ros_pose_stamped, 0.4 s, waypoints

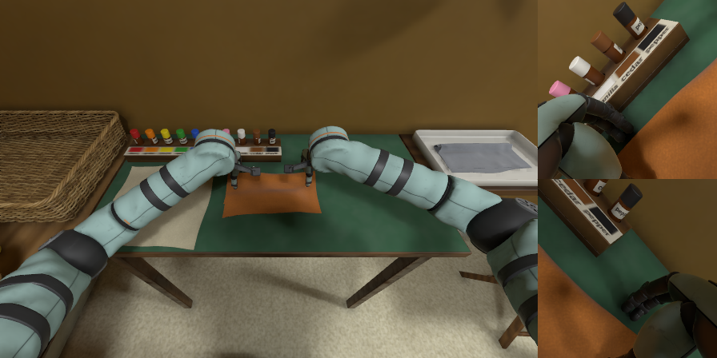R 626 -105 13, 0 -1 -100, 100 0 0, 53, tips 12 7 104, 18 72 105, 4 72 105. L 618 92 12, 0 0 -100, -100 -1 0, 54, tips 12 -6 104, 18 -72 105, 4 -72 105. Base. Head 0 34. Camera 215 0 471, 65 0 -76, 0 -100 0
right_pose: {position: {x: 0.6265, y: -0.1053, z: 0.0126}, orientation: {x: 0.707, y: 0.707, z: -0.004, w: 0.001}}
right_gripper: {position: 0.0528}
right_thumb: {thumb_x: 0.0120, thumb_y: 0.0067, thumb_z: 0.1044}
right_index: {index_x: 0.0178, index_y: 0.0721, index_z: 0.1054}
right_middle: {middle_x: 0.0036, middle_y: 0.0720, middle_z: 0.1054}
left_pose: {position: {x: 0.6184, y: 0.0921, z: 0.0122}, orientation: {x: 0.709, y: -0.705, z: -0.001, w: 0.001}}
left_gripper: {position: 0.0538}
left_thumb: {thumb_x: 0.0125, thumb_y: -0.0055, thumb_z: 0.1038}
left_index: {index_x: 0.0178, index_y: -0.0719, index_z: 0.1051}
left_middle: {middle_x: 0.0037, middle_y: -0.0720, middle_z: 0.1051}
base: {forward: 0.0000, left: 0.0000, turn_left: 0.000}
head: {pan: 0.002, tilt: 0.599}

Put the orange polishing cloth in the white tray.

right_pose: {position: {x: 0.6264, y: -0.1055, z: 0.0098}, orientation: {x: 0.707, y: 0.707, z: -0.002, w: 0.002}}
right_gripper: {position: 0.0308}
right_thumb: {thumb_x: 0.0130, thumb_y: 0.0117, thumb_z: 0.1044}
right_index: {index_x: 0.0177, index_y: 0.0643, index_z: 0.1054}
right_middle: {middle_x: 0.0036, middle_y: 0.0641, middle_z: 0.1054}
left_pose: {position: {x: 0.6207, y: 0.0928, z: 0.0107}, orientation: {x: 0.709, y: -0.705, z: 0.000, w: 0.000}}
left_gripper: {position: 0.0305}
left_thumb: {thumb_x: 0.0124, thumb_y: -0.0135, thumb_z: 0.1048}
left_index: {index_x: 0.0178, index_y: -0.0633, index_z: 0.1051}
left_middle: {middle_x: 0.0037, middle_y: -0.0641, middle_z: 0.1052}
base: {forward: 0.0000, left: 0.0002, turn_left: 0.000}
